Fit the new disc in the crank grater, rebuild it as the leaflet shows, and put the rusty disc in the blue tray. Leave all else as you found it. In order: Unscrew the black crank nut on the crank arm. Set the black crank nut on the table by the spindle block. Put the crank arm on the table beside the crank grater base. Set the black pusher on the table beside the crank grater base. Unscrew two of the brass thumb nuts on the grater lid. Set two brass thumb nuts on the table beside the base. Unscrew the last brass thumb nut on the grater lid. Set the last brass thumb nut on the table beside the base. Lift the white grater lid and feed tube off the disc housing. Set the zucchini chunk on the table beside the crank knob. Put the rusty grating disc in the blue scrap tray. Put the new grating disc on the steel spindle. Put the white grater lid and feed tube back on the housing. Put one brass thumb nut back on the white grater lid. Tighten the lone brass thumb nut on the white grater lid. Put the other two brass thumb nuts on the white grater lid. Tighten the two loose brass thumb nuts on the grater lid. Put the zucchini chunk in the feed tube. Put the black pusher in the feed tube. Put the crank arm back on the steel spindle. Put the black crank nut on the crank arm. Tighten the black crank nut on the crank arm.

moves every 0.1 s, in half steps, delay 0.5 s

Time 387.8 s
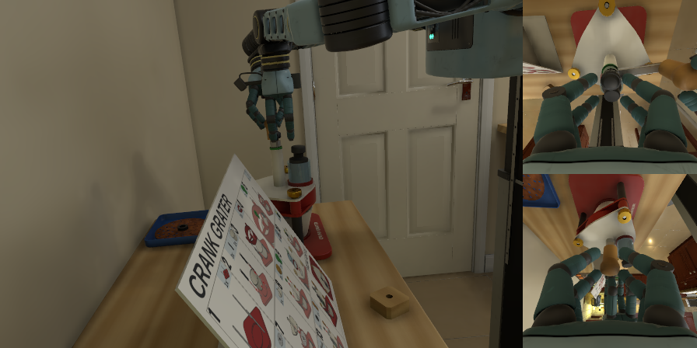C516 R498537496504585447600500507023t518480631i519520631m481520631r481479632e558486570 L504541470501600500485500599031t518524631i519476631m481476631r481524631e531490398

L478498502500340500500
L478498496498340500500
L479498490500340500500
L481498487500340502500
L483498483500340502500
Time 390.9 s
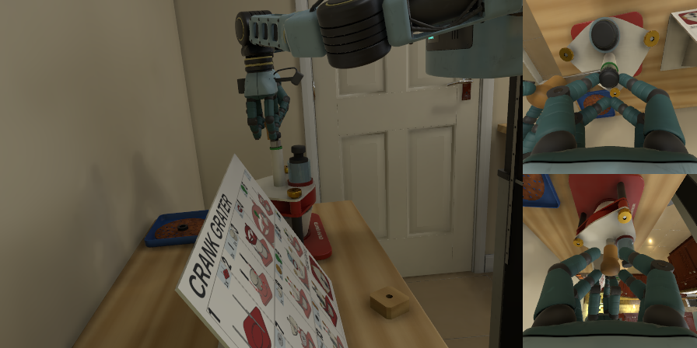C516 R498537496504585447600500507023t518480631i519520631m481521631r481480632e558486570 L496541471500600500464500407020t518517631i519481631m481494627r481506627e532493404

L528500494500662500500e499498490
Rm500499500 L527500488500662500500
Rr500500499 L525500484500662500500
L521500479500664500500
L518500475500664500500
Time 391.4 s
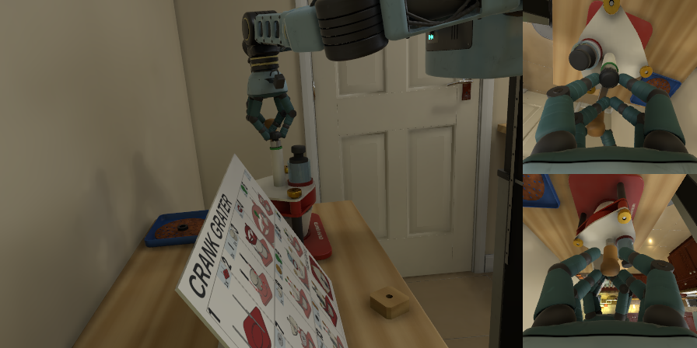C516 R498537496504585447600500507023t518480631i519520631m481521631r481480632e558486570 L500541474500600500400500491020t518517631i519481631m481494628r481506627e532492404

L512498471500662500500
L506500470500662500500
L500500470500662500500
L494500470500662500500
L488500473500664500500
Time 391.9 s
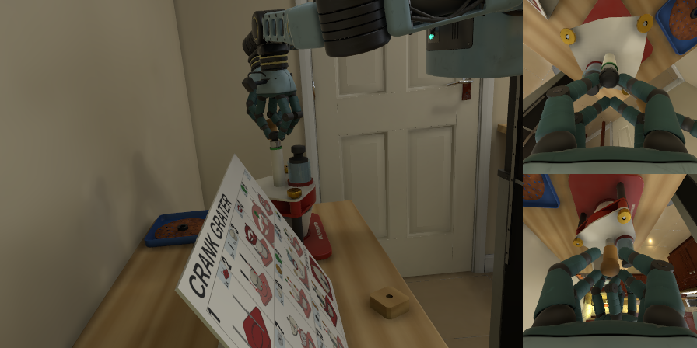C516 R498537496504585447600500507023t518480631i519520631m481520631r481479631e558486570 L504541472500600500447500585020t518517631i519481631m481494628r481506627e531491400

L484500477500664500500
L479500481500662500500
L477500486500662500500
L474500492500662500500
L474500498500664500500
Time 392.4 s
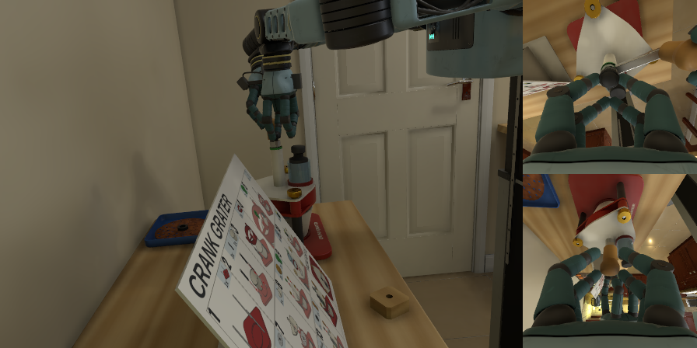C516 R498537496504585447600500507023t518480631i519520631m481520631r481479631e558486570 L504541467500600500552500585020t518517631i519481631m481494628r481506627e531488395

L476500504500664500500
L477500508500662500500
L483500511500636500500
L489500507500590502500
hold
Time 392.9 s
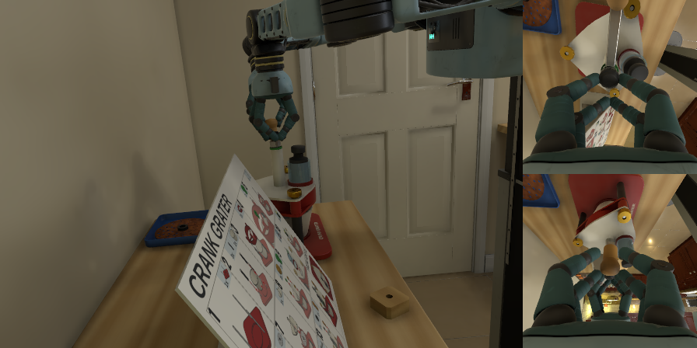C516 R498537496504585447600500507023t518480631i519520631m481520631r481479631e558486570 L500541464500600500600500492020t518517631i519481631m481494628r481506627e531486395

hold
hold
hold
L502500498500498500500t500490496i500516494m500506497r500494497
L502500498500496500500t500496499i500506498m500502499r500498499
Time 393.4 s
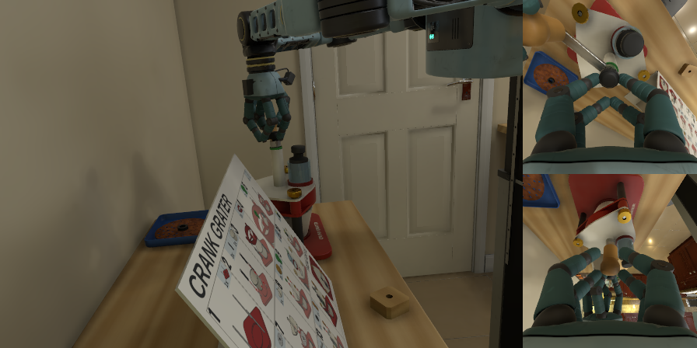C516 R498537496504585447600500507023t518480631i519520631m481520631r481479631e558486570 L496541466500600500562500421020t518517631i519481631m481494628r481506627e531485398

Lt500501500i500499500m500499500r500501500
L502498496500494500500t500503500i500497500m500497500r500503500
L504500496500490500500t500505500i500495500m500495500r500505500
L504500494500478500500t500506500i500493500m500487502r500512502
L511498493500440500500t500503500i500497500m500487503r500512503
L517498487500398500500i500501500m500489503r500510503
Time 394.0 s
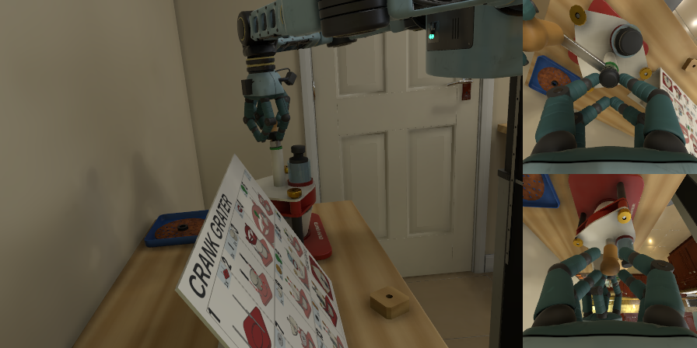C516 R498537496504585447600500507023t518480631i519520631m481520631r481479631e558486570 L496541466500600500561500421022t518519631i519480631m481494628r481507628e531485398

L523498488500364500500i500502500r500507502e501516486
L527498490500348500500m500496501e501514486
L526498496500342500500e503514488
L526498500500340500500
L526500506500340500500
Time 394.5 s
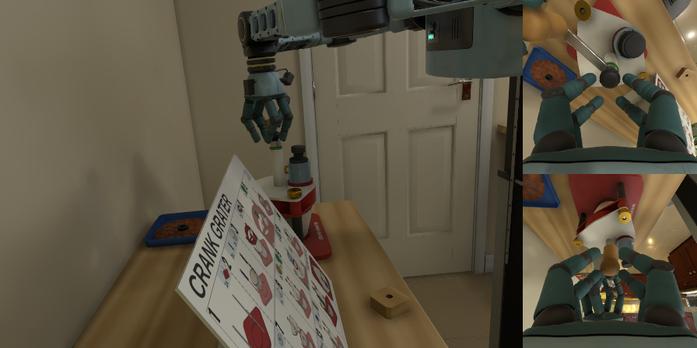C516 R498537496504585447600500507023t518480631i519520631m481520631r481479631e558486570 L497541466500600499580500440034t518524631i519475631m481480630r481520630e531485397

L523500510500338500500
L521500516500338500500
L519498519500338500500
L513498521500340500500
L506498523500340500500
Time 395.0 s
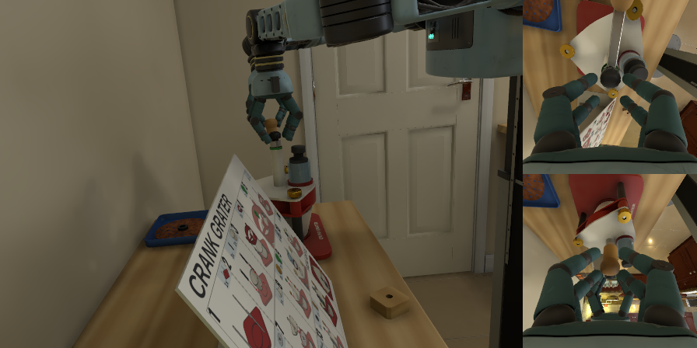C516 R498537496504585447600500507023t518480631i519520631m481520631r481479631e558486570 L502541465500600500592500540032t518524631i519476631m481477631r481523631e531488394

L500498522500340500500
L496498522500340500500
L493498520500340500500
L489498517500340500500
L483500513500338500500e504516526
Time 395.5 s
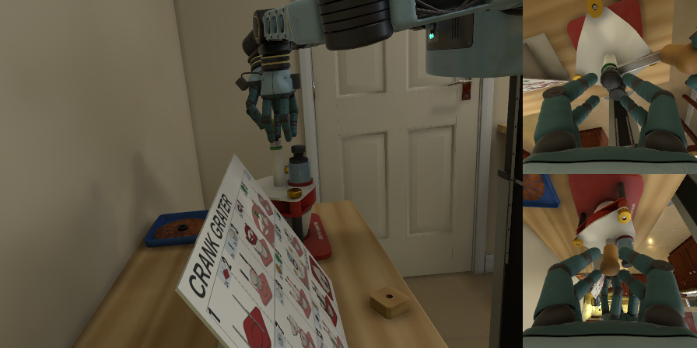C516 R498537496504585447600500507023t518480631i519520631m481520631r481479631e558486570 L505541469501600500507500600032t518524631i519476631m481477631r481523631e531489397

L479500509500338500500
L478500502500340500500
L478498496498340500500
L479498490498340500500
L481498487498340502500
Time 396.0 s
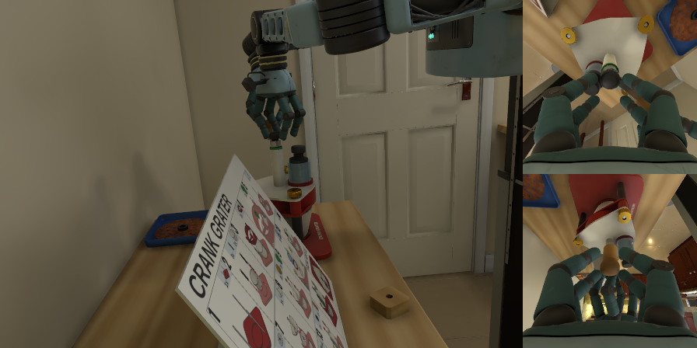C516 R498537496504585447600500507023t518480631i519520631m481520631r481479631e558486570 L502541473501600501415500553032t518524631i519476631m481477631r481523631e532491402

L483498483500340502500
L487498479500340502500
L492498475500338500500
L496500474500348500500
L499500480500388500500
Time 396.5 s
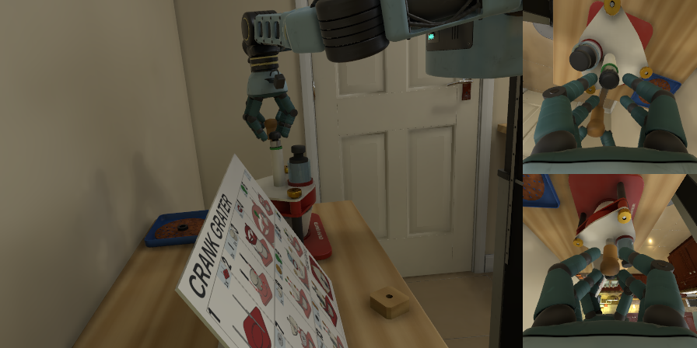C516 R498537496504585447600500507023t518480631i519520631m481520631r481479631e558486570 L498541473500600500414500449032t518524631i519476631m481477631r481523631e532493405

L501500488500436500500
hold
hold
hold
hold
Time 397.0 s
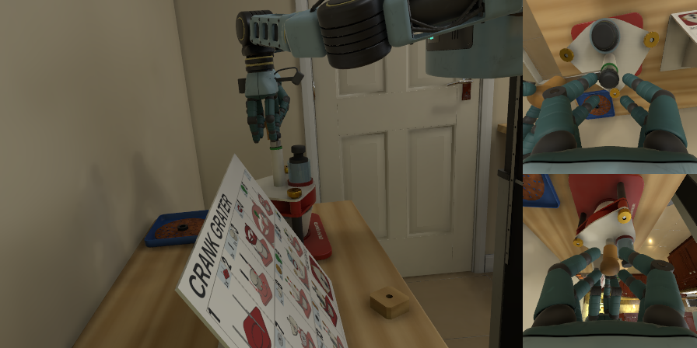C516 R498537496504585447600500507023t518480631i519520631m481520631r481479631e558486570 L495541469500600500500500400032t518524631i519476631m481477631r481523631e532495402

Lt500495500i500505500m500505500r500495500
hold
Lt500495500i500505500m500506500r500495500
Lt500495500i500501500m500506500r500495500
Lt500498499i500504499m500503499r500497499
Lt500493497i500512496m500509496r500491496
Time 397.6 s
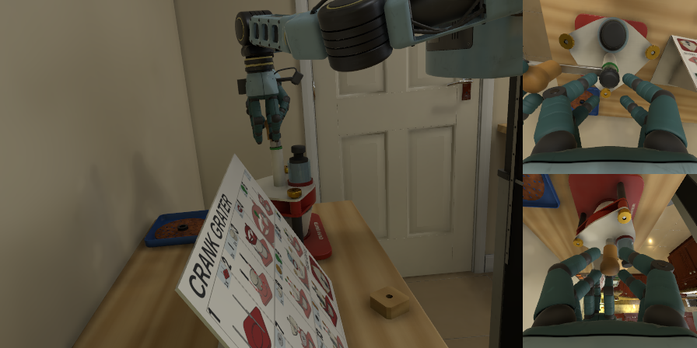C516 R498537496504585447600500507023t518480631i519520631m481520631r481479631e558486570 L495541469500600500512500401030t518523631i519477631m481477631r481523631e532495402

Lt500489495i500519492m500515493r500485493
Lt500488495i500521491m500516493r500484493
L504498502500526500500t500487496i500521492
L503496508500572500500m500507497r500493497
L507496517500618500500
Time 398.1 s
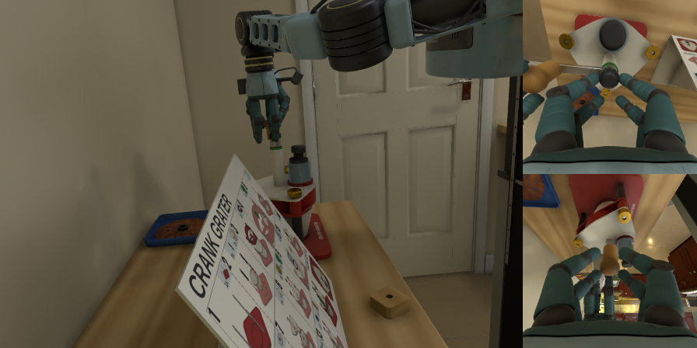C516 R498537496504585447600500507023t518480631i519520631m481520631r481479631e558486570 L495541469500600500512500401022t518518631i519480631m481486630r481515630e532495402

L511498521502646500500
L515498519502658500500
L521498516502662500500
L525498512500664500500
L528498508500664500500
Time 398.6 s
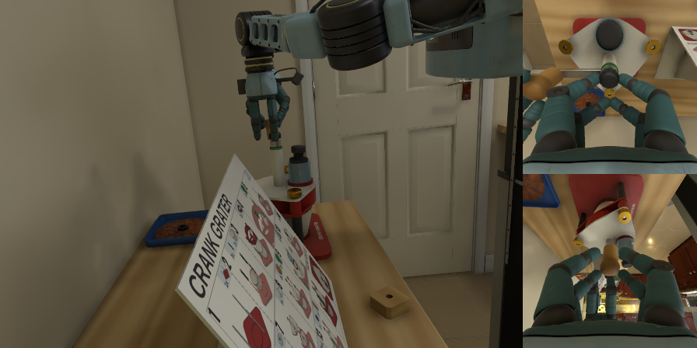C516 R498537496504585447600500507023t518480631i519520631m481520631r481479631e558486570 L496541470500600500483500401021t518517631i519481631m481494627r481506627e532494403

L528498502500662500500e500498494
L528498496500662500500
L527498490500662500500
L525498484500664500500
L521498479500664500500
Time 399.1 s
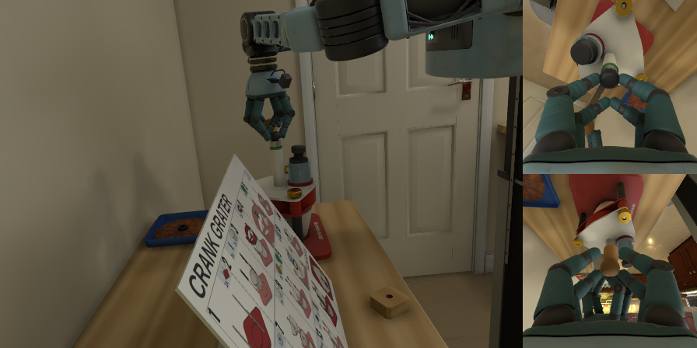C516 R498537496504585447600500507023t518480631i519520631m481520631r481479631e558486570 L499541474500600500405500469020t518518631i519481631m481494627r481506627e532491404

L518498475500662500500
L512498473500662500500
Rr500501500 L508498470500662500500
L502498470500662500500
L496498472500664500500
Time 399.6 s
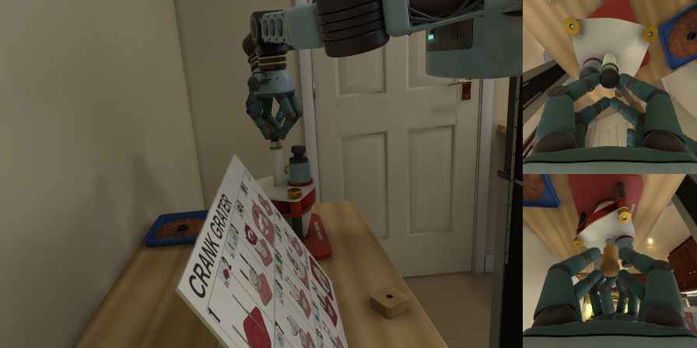C516 R498537496504585447600500507023t518480631i519520631m481520631r481479631e558486570 L503541473500600500430500571020t518518631i519481631m481494627r481506627e531491401

L490498473500664500500
L486498477500664500500
L481498481500662500500
L479498486500662500500
Rr500501500 L476498492500662500500
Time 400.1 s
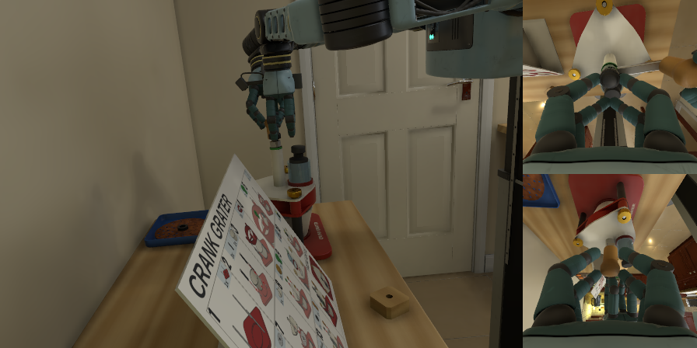C516 R498537496504585447600500507023t518480631i519520631m481520631r481480631e558486570 L505541468500600500521500598020t518518631i519481631m481494627r481506627e531489397

Rr500501500 L476498498500662500500
Rr500501501 L478498504500664500500
L479498509500664500500
L483498509500638500500
L491498507500590502500
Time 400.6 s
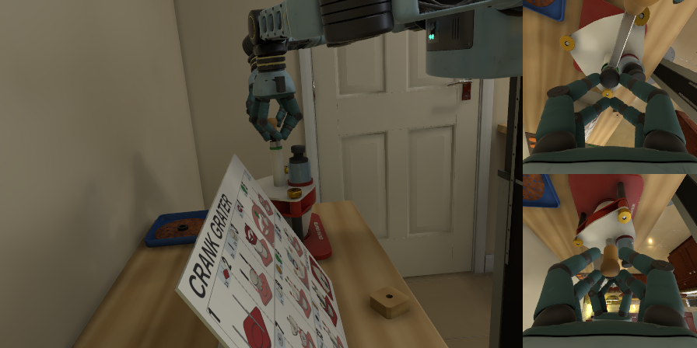C516 R498537496504585447600500507023t518480631i519520631m481520631r481480631e558486570 L501541465500600500599500514020t518518631i519481631m481494627r481506627e531487394

hold
Rm500499500
Rr500501499 L502498498502504500500
hold
hold
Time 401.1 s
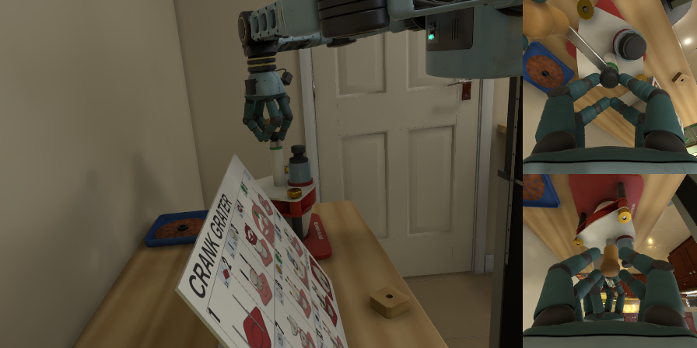C516 R498537496504585447600500507023t518480631i519520631m481520631r481480632e558486570 L497541466500600499566499425020t518518631i519481631m481494627r481506627e531485398

Rr500501499 Lt500490497i500515495m500505498r500495498
L502498496500498500500t500497499i500505498m500502499r500498499
L502498496500496500500t500501500i500499500m500499500r500501500
Rm500498500 L502498496500494500500t500503500i500497500m500497500r500503500
L502500496500490500500t500505500i500496500m500495500r500505500
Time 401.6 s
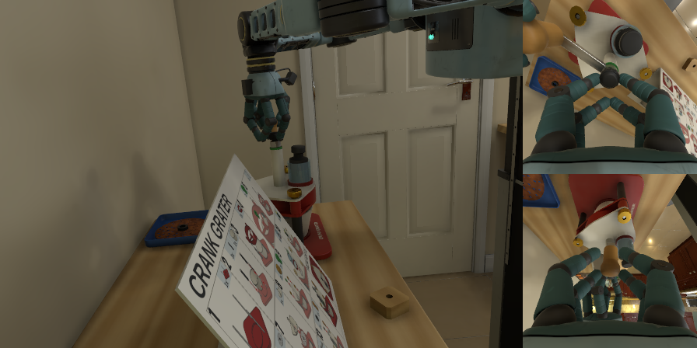C516 R498537496504585447600500507023t518480631i519520631m481521631r481480631e558486570 L496541466500600500561500420021t518518631i519481631m481494627r481506627e531485398

L504500496500478500500t500506500i500494500m500488503r500511503
L511500491500440500500t500503500i500498500m500487503r500512503
L517498487500398500500m500489503r500510503
L523498488500364500500m500493502r500507502e501514484
L527498490500348500500m500496501
Rr500502500 L526498496500342500500r500503501
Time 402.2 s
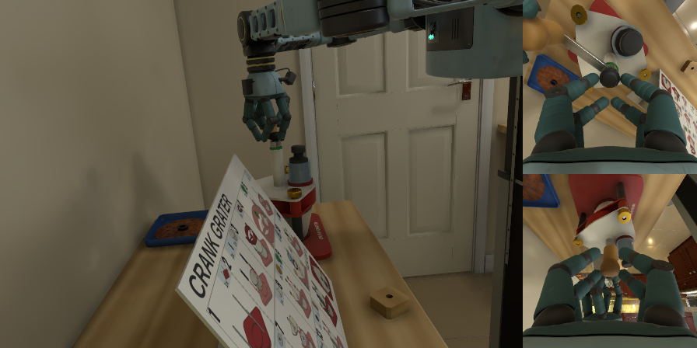C516 R498537496504585447600500507023t518480631i519520631m481520631r481480631e558486570 L496541466500600500565500424031t518524631i519476631m481488628r481512628e531485397

L526498500500340500500
L526500506500340500500m500499500
L525500510500340500500
L521498516500340500500
Rm500498499 L517498519500340500500
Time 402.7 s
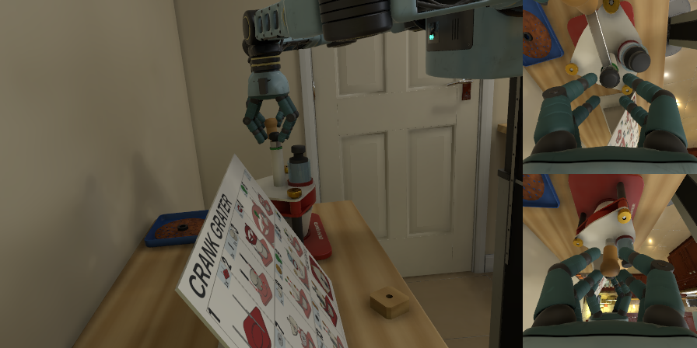C516 R498537496504585447600500507023t518480631i519520631m481520631r481480631e558486570 L500541465500600500600500497033t518525631i519476631m481477631r481523631e531487394

L513498521500338500500
L506500523500338500500
L502498522500338500500
L496498522500340500500
L491498519500340500500e504514528
